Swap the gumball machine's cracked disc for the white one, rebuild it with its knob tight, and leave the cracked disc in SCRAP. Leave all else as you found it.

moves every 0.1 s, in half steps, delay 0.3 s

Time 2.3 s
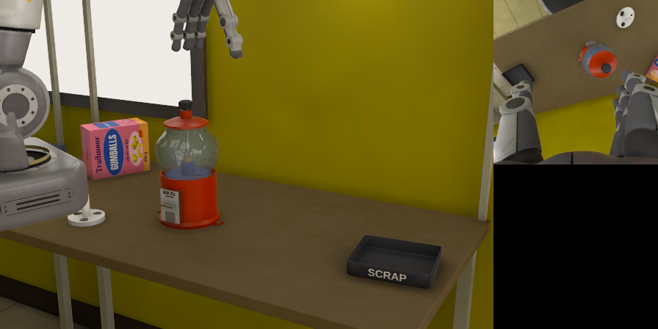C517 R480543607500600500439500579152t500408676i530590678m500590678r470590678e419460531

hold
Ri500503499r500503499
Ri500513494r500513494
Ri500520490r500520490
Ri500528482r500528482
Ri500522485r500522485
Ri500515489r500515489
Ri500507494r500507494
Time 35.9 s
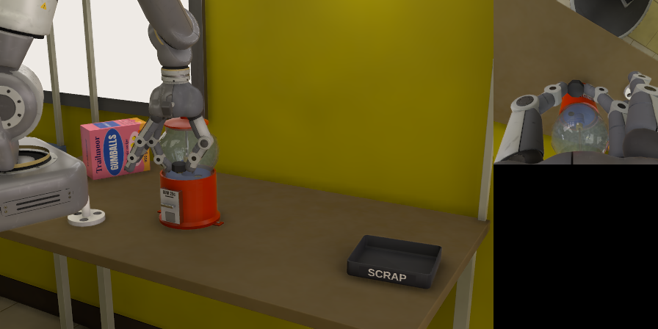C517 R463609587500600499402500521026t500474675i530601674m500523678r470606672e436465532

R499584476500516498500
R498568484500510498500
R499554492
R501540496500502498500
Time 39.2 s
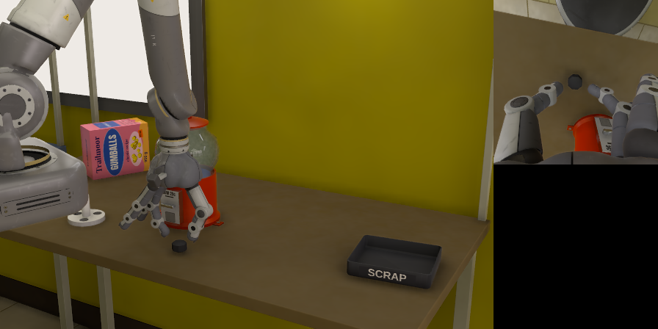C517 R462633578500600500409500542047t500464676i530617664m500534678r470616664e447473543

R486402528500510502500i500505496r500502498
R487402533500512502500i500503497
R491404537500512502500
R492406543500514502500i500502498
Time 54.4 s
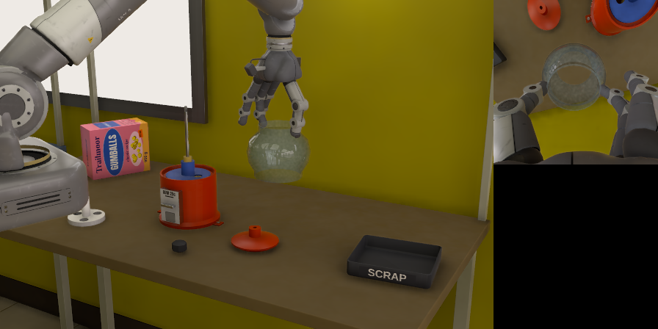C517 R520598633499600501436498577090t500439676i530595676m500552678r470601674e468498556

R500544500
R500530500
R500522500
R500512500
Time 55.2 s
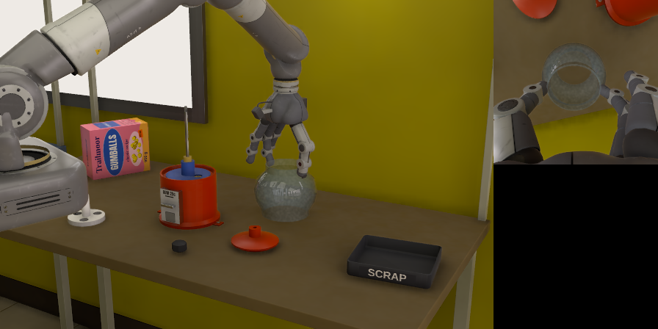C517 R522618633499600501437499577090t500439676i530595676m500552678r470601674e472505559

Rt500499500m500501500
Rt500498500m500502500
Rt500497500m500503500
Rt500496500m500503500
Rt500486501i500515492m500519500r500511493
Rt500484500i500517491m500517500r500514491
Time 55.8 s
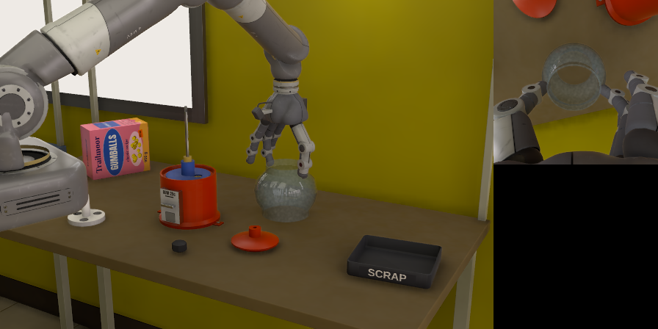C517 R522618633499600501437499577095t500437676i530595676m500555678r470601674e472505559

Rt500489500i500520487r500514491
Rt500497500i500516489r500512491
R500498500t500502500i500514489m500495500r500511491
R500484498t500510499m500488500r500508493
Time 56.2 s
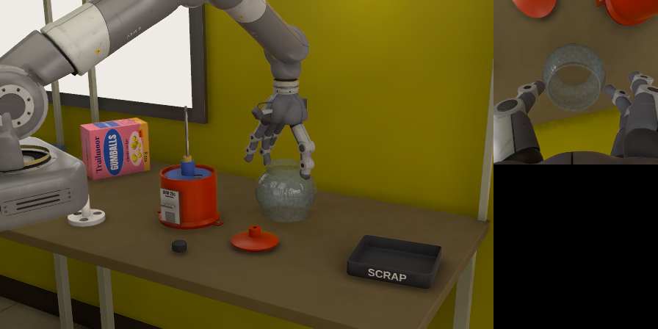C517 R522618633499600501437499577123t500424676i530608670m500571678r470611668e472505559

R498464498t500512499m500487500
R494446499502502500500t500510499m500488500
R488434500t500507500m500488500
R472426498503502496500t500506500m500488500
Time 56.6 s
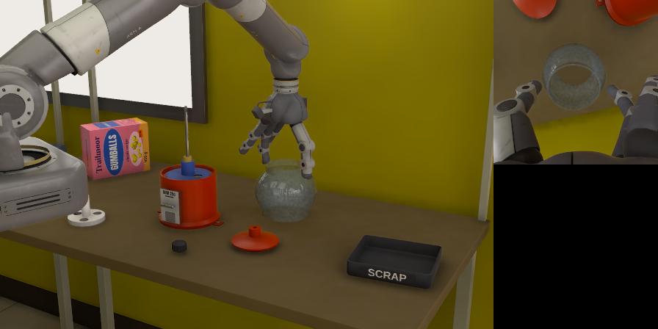C517 R522615633499600501437499577114t500428676i530622660m500565678r470623659e471503558

R452420497503504494500t500507500m500488500
R436420495505504495500t500509500m500488500e452432465
R430426496505506493500t500510500m500488500
R424432493507508493500t500510500m500490500
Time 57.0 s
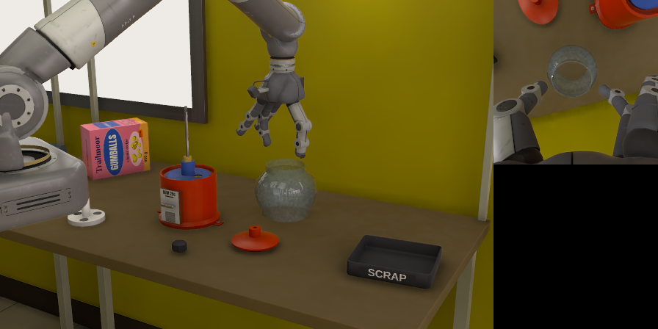C517 R518600633501600503438498578091t500436676i530621660m500550678r470624658e464492554

R416436492507508491500t500510500m500495500
R413442490508508489500t500512500m500496500
R409450489510510487500t500512500m500498500
R405458485510510487500t500512500
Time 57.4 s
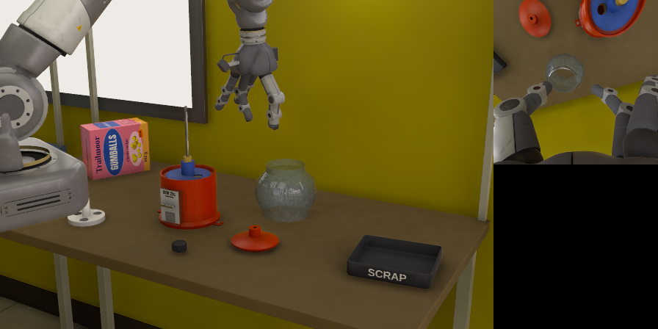C517 R502584632508599508442498581068t500446676i530621660m500538678r470624658e450476545

R402466482510510485500t500502499i500503497m500495499r500500499
R400480480510512485500t500507498i500500499m500485496r500498502
R400496478510512483500t500502500i500503497m500498500r500501499
R406520477508512483500t500510499i500502498m500491498r500501499
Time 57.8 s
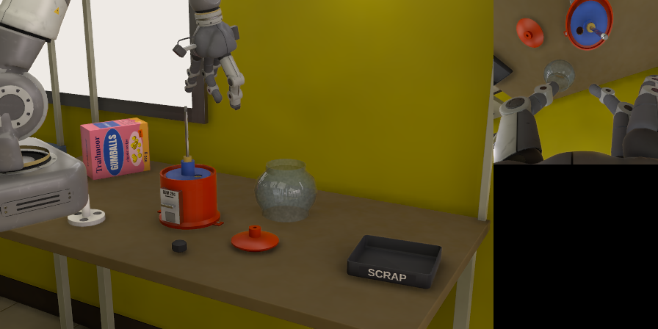C517 R481574629519597515448497585053t500459676i530621660m500535678r470624658e428463536

R416542478508512485500t500501501i500505496m500509502r500504496
R442560484508510487500t500500501i500505496r500504496
R463572487508510487500
R483580492506510489500i500504496r500503497
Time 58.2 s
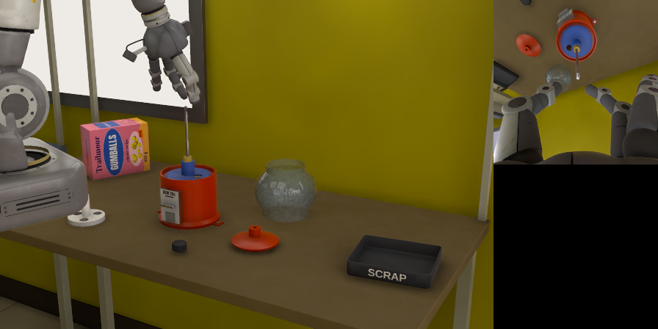C517 R460575625534592520456497590039t500464675i530619662m500526676r470621660e412459530

R500586500506508489500i500502498
R515586506506506489500
R525576512505504493500r500503497
R530564514503504494500
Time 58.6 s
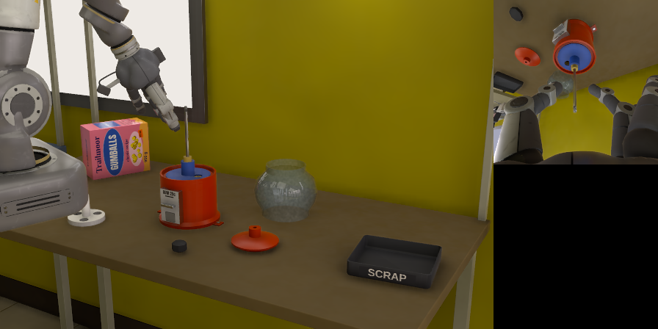C517 R453591622544587521462496592048t500463676i530624658m500535678r470620661e417462540

R531552512r500503497e541530550
R529542510r500503497
R523530507r500503497
R513518506r500503497
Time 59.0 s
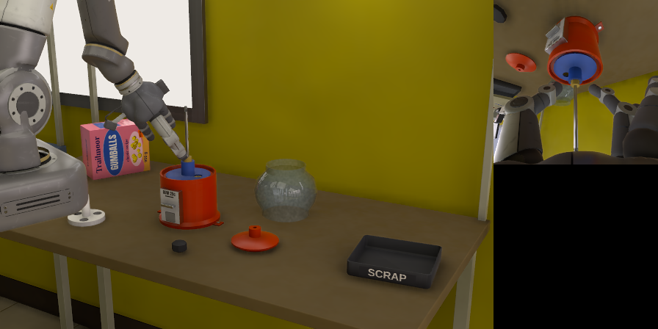C517 R459607625549584522465496593049t500463676i530624657m500535678r470619662e425469554

hold
R502502500
hold
Rr500506495
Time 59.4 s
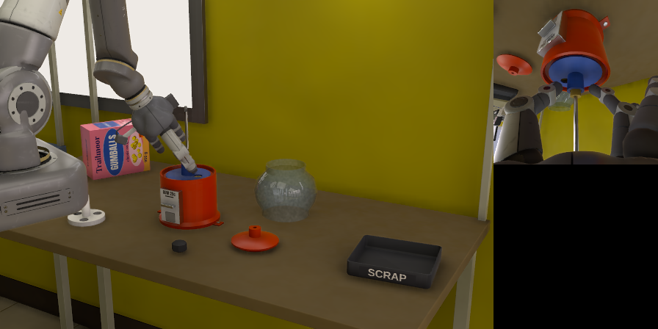C517 R462613626550584522465496594049t500463676i530624657m500535678r470616664e429472558

hold
hold
Rt500505500m500496500r500507493
hold
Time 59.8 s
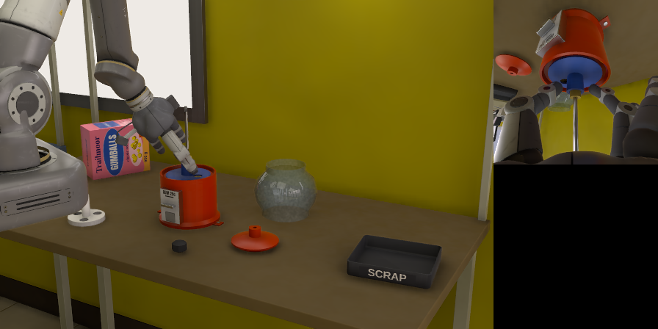C517 R463613626550584522465496594049t500463676i530624657m500535678r470617664e429472558

Rt500505500m500496500
Rt500505500m500496500
Rt500505500m500496500
Rt500505500m500496500
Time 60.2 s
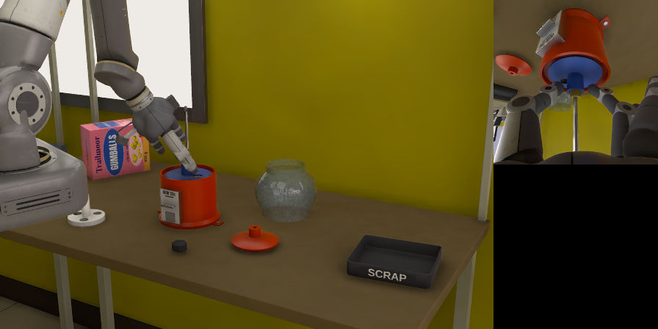C517 R463613626550584522465496594041t500467676i530624657m500531678r470619662e429472558

Rt500505500m500496500
Rt500505500m500496500
Rt500505500m500496500
Rt500502499
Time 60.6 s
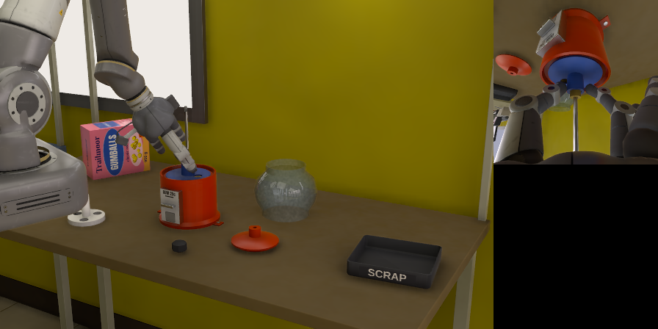C517 R463613626550584522465496594031t500473676i530624657m500527678r470619662e429472558

Rt500508497i500495504m500487496r500503498
Rt500514494i500493506m500478491r500499501
R500490500t500517494i500493506m500474490r500495504
R500472500t500517494i500492506r500491507
R500452498i500492506r500491506
R500434498i500492506r500494505
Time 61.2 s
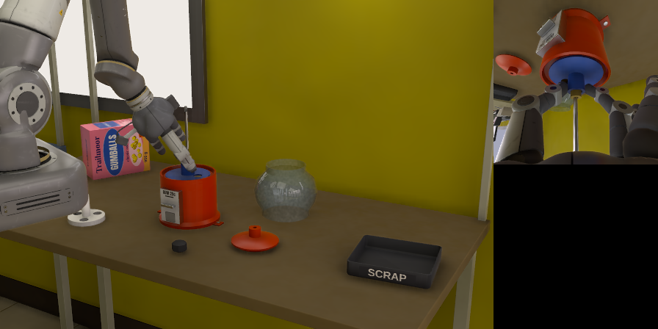C517 R463613626550584522465496594026t500475675i530620661m500524677r470620661e429471558

R500420500i500492505r500494504
R500414500i500492505r500493505
R500412500i500493504r500494504
R500410500i500492504r500498501
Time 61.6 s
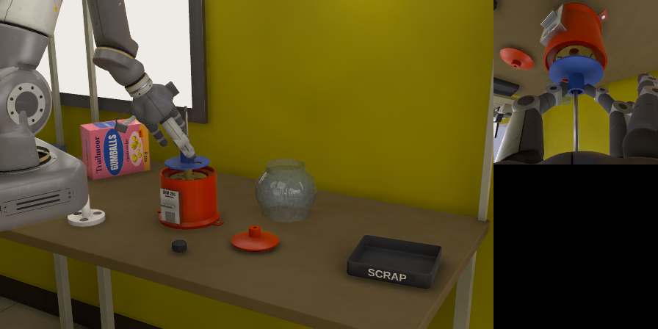C517 R463601626550584522465496593026t500475675i530611668m500524677r470610669e423465547

R500412502r500502498
R500420500i500494503
R500432502i500494502
R497446504500500500500
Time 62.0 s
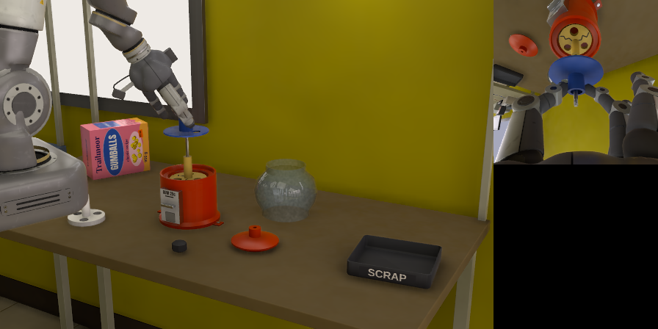C517 R463582626550584522465496593026t500475675i530601673m500524677r470602674e414460535

R490456511
R475462523
R457474536500498500500
R439500546
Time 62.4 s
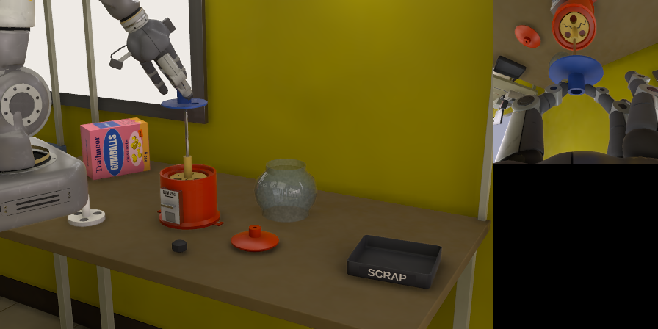C517 R462568627550584523465496593026t500475675i530594676m500524677r470601674e408458529

R429530549500498500500
R429556549500496500500
R431574543500494500500
R438582536500494500500
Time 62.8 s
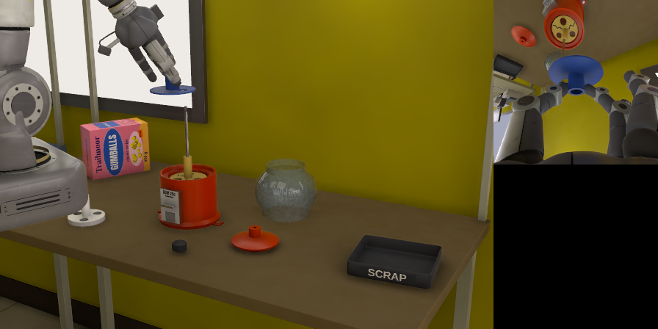C517 R451565635549584523464496593026t500475675i530594676m500524677r470601674e410459535

R443588530500494500500
R448592527
R452594526502494500500
R457596522502494500500e513546579
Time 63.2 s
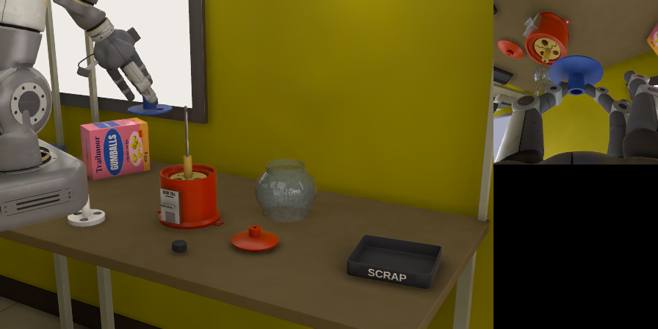C517 R437581644549584524460497592026t500475675i530594676m500524677r470601674e416465552

R459598519500494500500
R463600519500494500500
R466600515500494502500
R470598512
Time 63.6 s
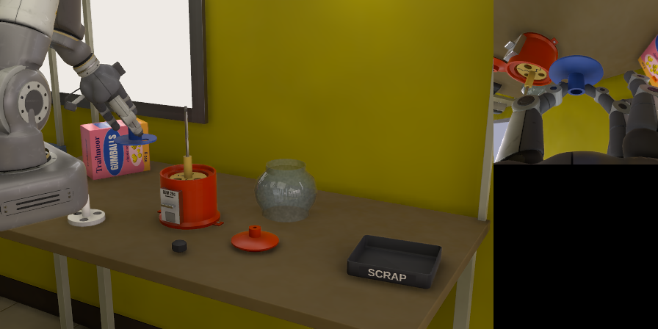C517 R426603650548584526457497590026t500475675i530594676m500524677r470601674e418476570

R479590509502496500500
R485578506
R492562503
R498546500
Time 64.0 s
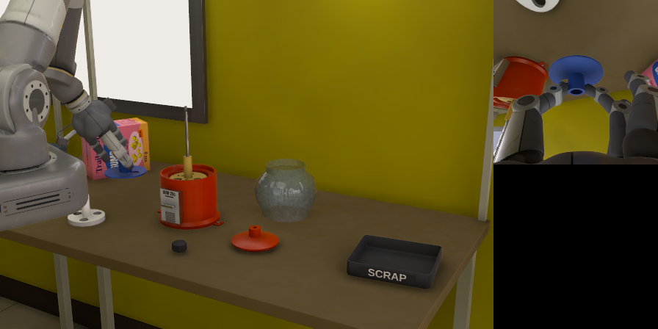C517 R419625653547584527455497589026t500475675i530594676m500524677r470601674e416489586

R500534498
R500522500
R500514500
hold
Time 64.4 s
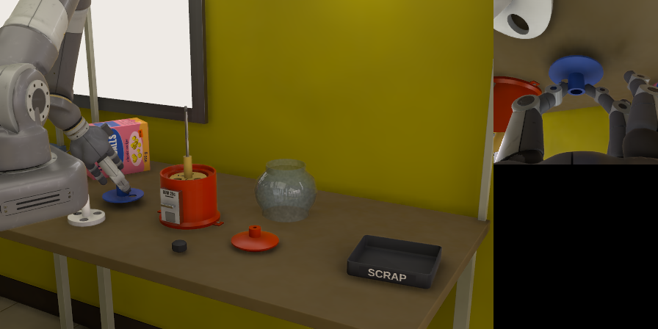C517 R417638654547584528454496589026t500475675i530594676m500524677r470601674e415497592

hold
hold
hold
R500500500500498500500t500513496m500480493r500506497
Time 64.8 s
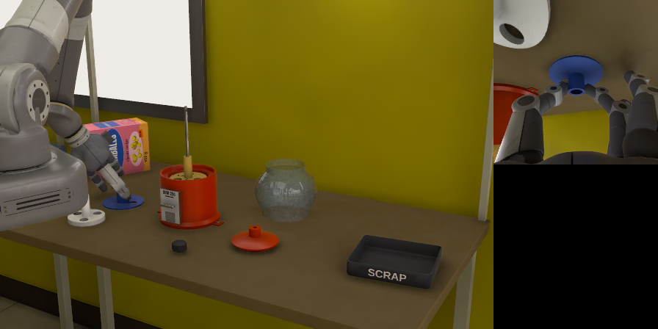C517 R417641654547584528453496588026t500475675i530594676m500524677r470601674e415498593

Rt500505499m500492498r500502499
Rt500499500m500501500r500499500
R502498498500502500500t500498500m500502500
Rt500497500m500503500r500498501
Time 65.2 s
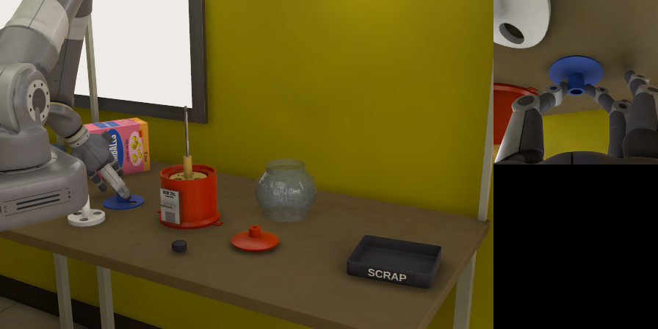C517 R417641654546584529453496588026t500475676i530594676m500525677r470604673e415498593

R498498500t500496500m500503500
R491486495t500491500i500513494m500508500r500511493
R483470490i500520489m500506500r500515490
R478456485i500522487
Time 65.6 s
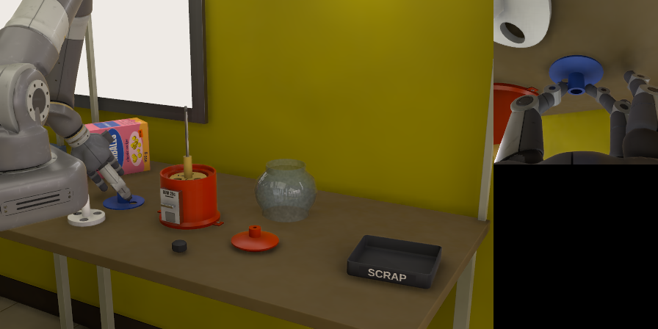C517 R417641654547584528453496588033t500472676i530594676m500528678r470602674e415498593

R474448482i500518488r500511491
R485442476i500511492m500501500r500508493e503458462
R504438468498502500500t500499500i500507494r500508493e511452453
R528432459500506500500
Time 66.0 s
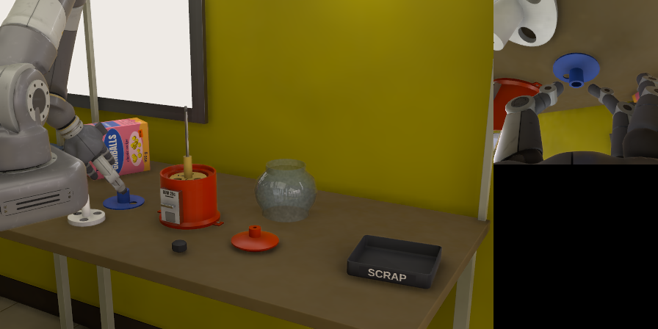C517 R413632651547584529453496588046t500464676i530617663m500534678r470616664e413491588

R545426454500506500500i500505496
R559428450500506500500i500503497
R568434449498508500500i500504496r500501499
R574440450498508500500
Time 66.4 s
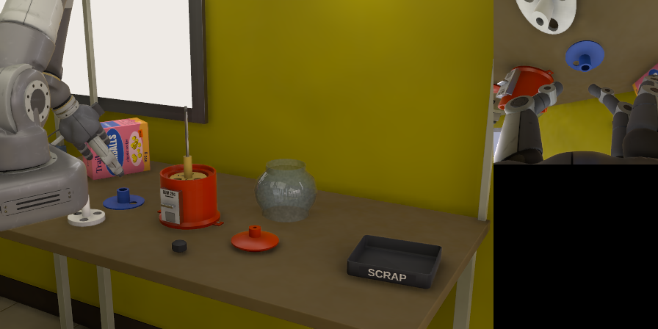C517 R417617643547584528455496589047t500464676i530621660m500534678r470624658e416479574

R579446452500508500500
R587458456500508500500
R590470460498506500500
R587486470498506500500
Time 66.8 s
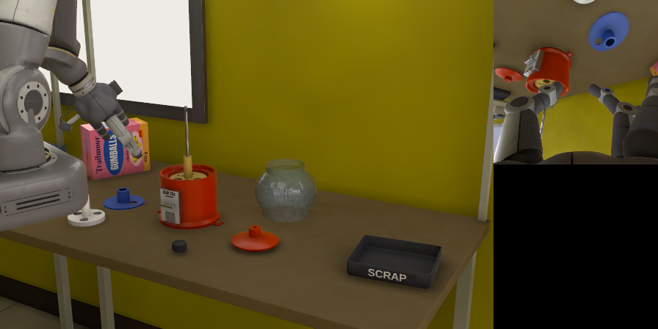C517 R433603631548584525460495592047t500464676i530625657m500534678r470625657e417467555

R578500479
R560516490500504500500
R544528500
R535538509
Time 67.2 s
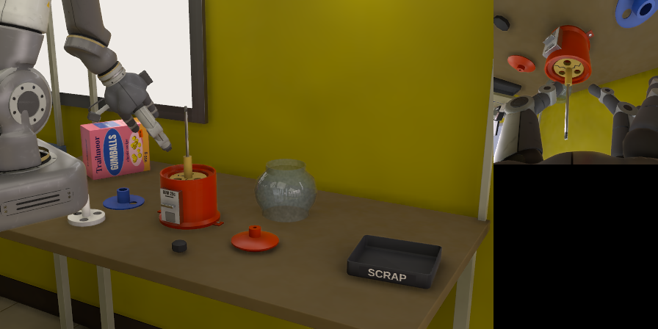C517 R452599624549584523464496593047t500464676i530625657m500534678r470625657e419464547

R529540512
R521534509
R513524506
R506512503
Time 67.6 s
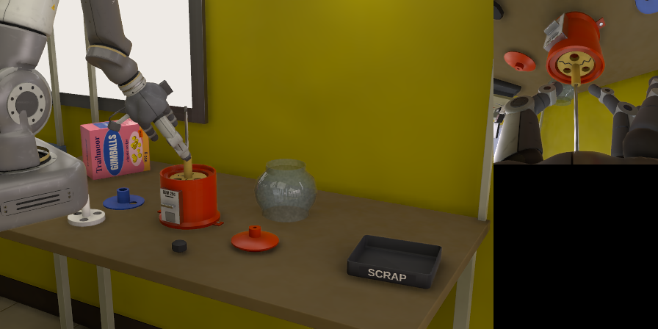C517 R461607625549584522465496594047t500464676i530625657m500534678r470625657e425468553

R502504500
hold
R500500500
hold
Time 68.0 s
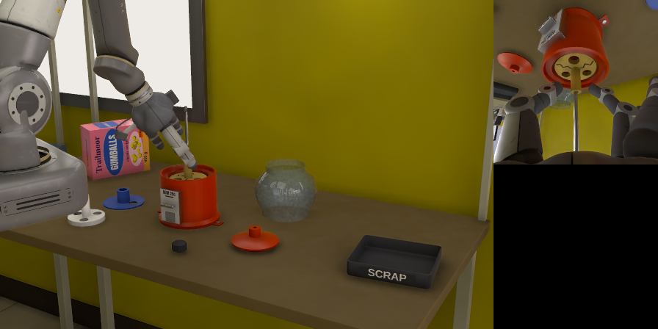C517 R462611626549584522465496594047t500464676i530625657m500534678r470625657e427470556

hold
Rt500504500m500496500
Rt500505500m500495500
Rt500505500
Rt500505500m500496500
Rt500505500m500496500
Rt500505500m500496500
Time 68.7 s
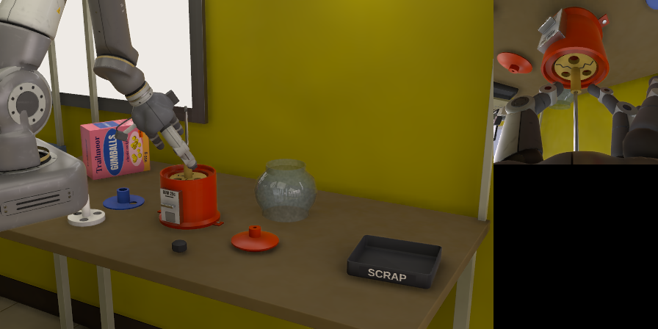C517 R462611626549584522465496594041t500467676i530625657m500531678r470625657e427470556

Rt500505500m500496500
Rt500505500m500496500
Rt500505500m500496500
Rt500505500m500496500
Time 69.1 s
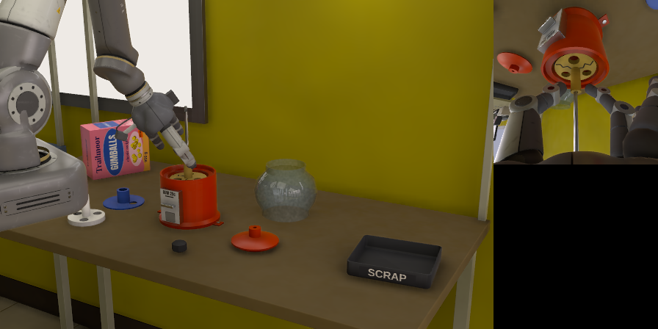C517 R462611626549584522465496594031t500472676i530625657m500526678r470625657e427470556

Rt500505500m500496500
Rt500505500m500496500
Rt500502500m500496500
Rt500499500m500496500
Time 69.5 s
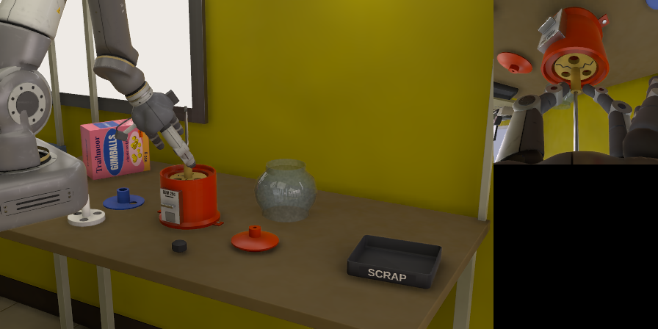C517 R462611626549584522465496594021t500478676i530625657m500522678r470625657e427470556

Rt500506498i500498502m500492497r500498502
Rt500513495i500494506m500483493r500493506
R500498500t500519492i500493506m500476488
R500482500i500492506m500476489r500492506
R500462500i500492506m500476489r500492506
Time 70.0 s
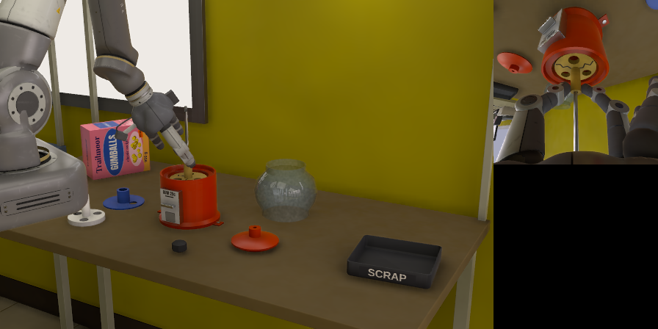C517 R462611626549584522465496594016t500479676i530624657m500518678r470624658e427470556

R500442500i500492506r500492506
R500426500i500492505r500492505
R500418500i500492505r500492505
R500414500i500492505r500492505
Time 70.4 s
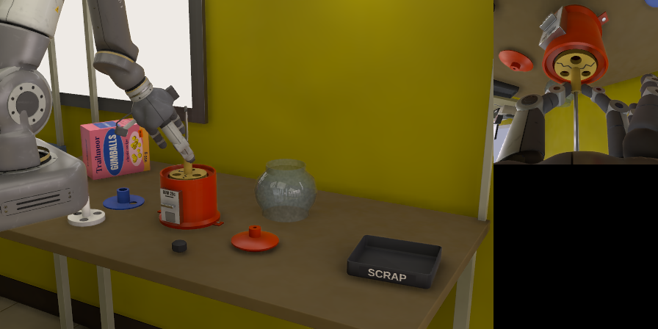C517 R463605626549584522465496594013t500482675i530615665m500518677r470614665e424467551

R500412500i500492505r500492505
R500410502t500516494i500492505r500492505
R500412502
R500416500
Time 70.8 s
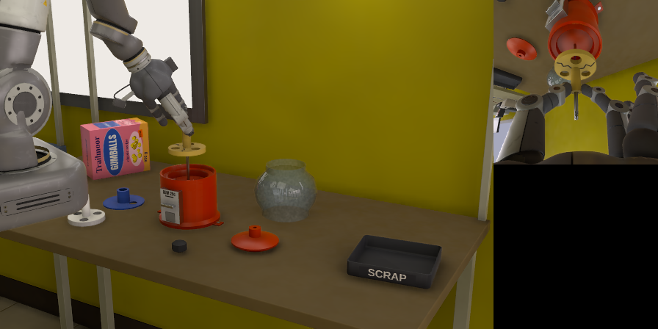C517 R463587626549584523465496593013t500482675i530605671m500518677r470605671e416461538

R500426500
R502436500
R513450494500502500500
R527464483500504500500
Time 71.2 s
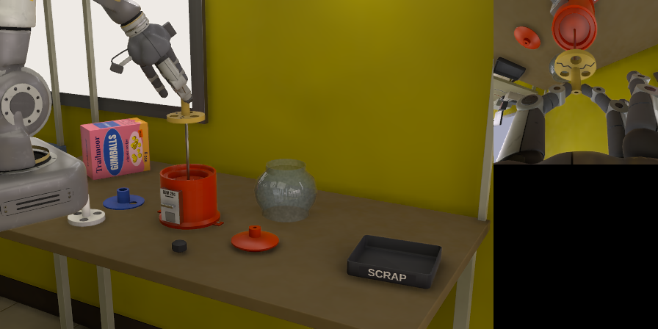C517 R462568626549584523465496593013t500482675i530598675m500518677r470598675e407458528

R549478470500508500500
R568492459500510500500
R582506451500512498500
R586516445500516498500
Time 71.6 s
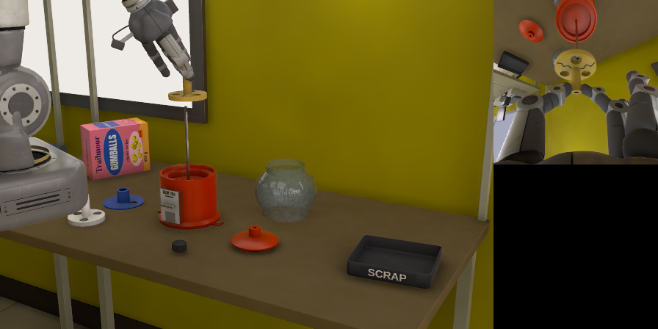C517 R466558624550584522466495594013t500482675i530598675m500518677r470598676e404457524

R586524445500518500500
R586528445500518500500
R586532445500520500500
R584534447500522498500
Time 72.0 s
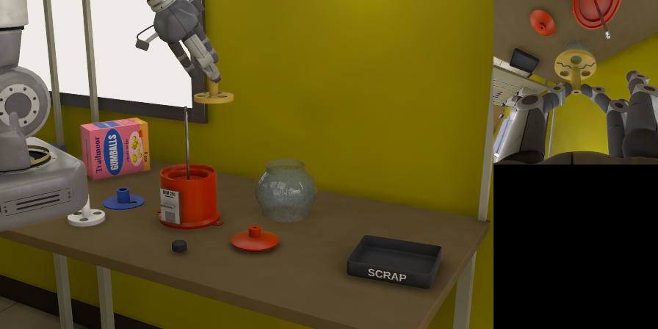C517 R485560613552584516477495597013t500482675i530598675m500518677r470598676e407457524

R584538449498522498500
R582540449498522500500
R582542449500524500500
R580544449500524498500
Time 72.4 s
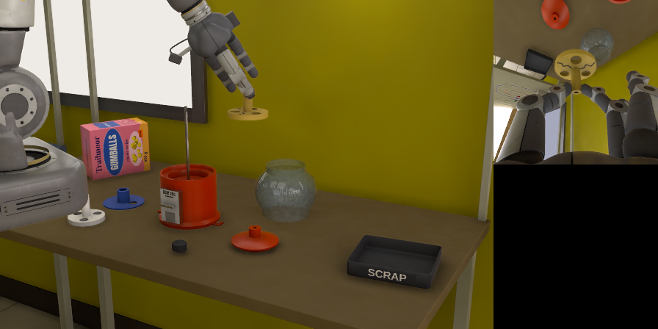C517 R504568601554584508492496600013t500482675i530598675m500518677r470598676e417459528

R580546449500522498500e562522519
R580548450500522498500e566526517
R580550450500524498500
R577552452500522498500
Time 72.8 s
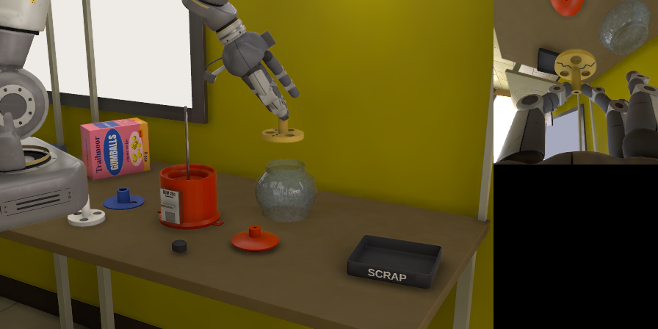C517 R522577589554584498510496599013t500482675i530598675m500518677r470598676e430463533

R575552454500522500500
R577554454500522500500
R577556452500520498500
R573558454500518498500
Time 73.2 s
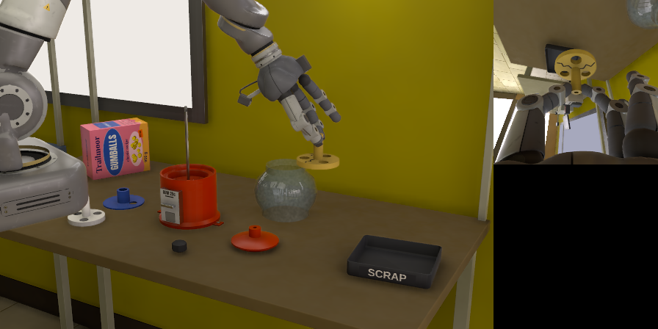C517 R539589578553584488527496596013t500482675i530598675m500518677r470598676e445470538

R571560455500516498500
R571562455500516498500
R566562459500514498500
R557560466500510498500
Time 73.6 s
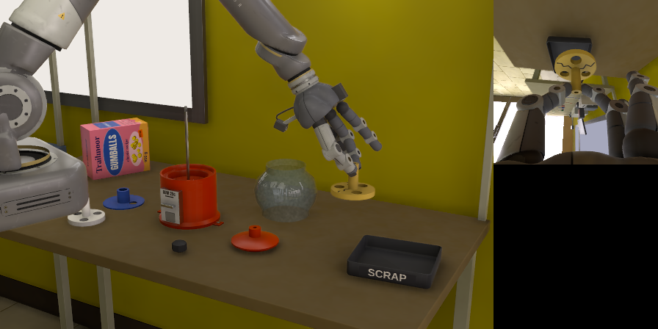C517 R556602567550584480542496591013t500482675i530598675m500518677r470598676e459481542

R542556476500506498500
R529552484500504500500
R515550492
R504552499500502498500
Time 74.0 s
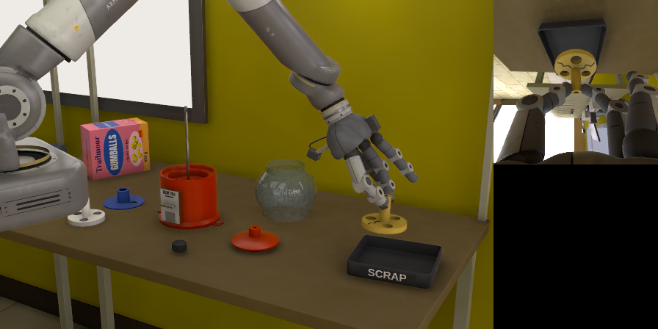C517 R570616558548584475551496586013t500482675i530598675m500518677r470598676e471493544

R498546502
R498536502
R500524500e510514499
R500518500e508510497
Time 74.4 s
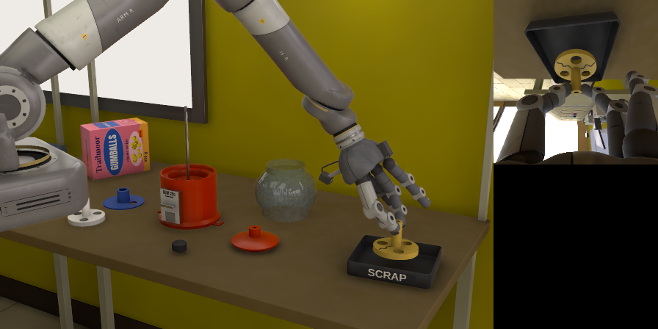C517 R573628556548584474553496585013t500482675i530598675m500518677r470598676e476501547

R500508500e504506501
hold
hold
hold
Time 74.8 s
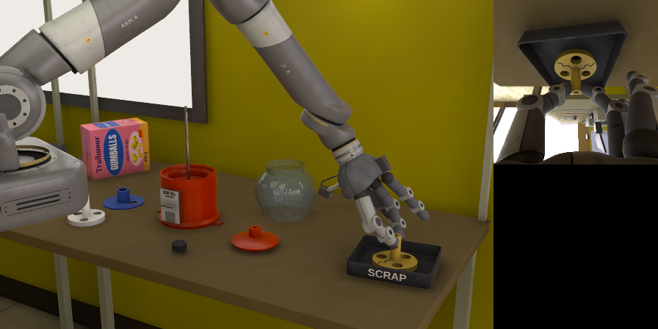C517 R573633556548584474553496585013t500482675i530598675m500518677r470598676e477503547

R500500500500498500500t500512496m500481492
Rt500504499m500493498
Rt500499500m500501500
Rt500498500m500502500
